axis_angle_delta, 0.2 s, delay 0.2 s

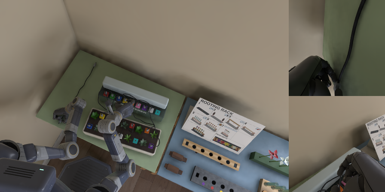R 570 -87 311, 56 43 -71, 61 -79 0, 13, tips 17 27 106, 17 67 108, 6 44 74, -10 40 66, -22 39 60. L 350 284 2, -71 -3 -71, -4 -100 8, 7, tips 17 -29 107, 18 -59 108, 6 -43 74, -10 -40 66, -21 -39 60. Base. Camera 200 -272 1477, 36 7 -93, 40 -91 8

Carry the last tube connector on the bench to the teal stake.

right position: 0.0 0.0 0.0; gripper: 1.3; thumb: 0.0 0.0 0.0; index: -0.1 0.0 0.0; middle: 0.0 0.0 0.0; ring: 0.0 0.0 0.0; little: 0.0 0.0 0.0
left position: -0.1 -0.2 -0.3; rotation: -0.95 0.29 -0.10 0.6; gripper: 0.4; thumb: 0.0 0.0 0.0; index: 0.1 0.6 0.0; middle: 0.0 0.0 0.0; ring: 0.0 0.0 0.0; little: 0.0 0.0 0.0
base: 0.0 0.0 0.0
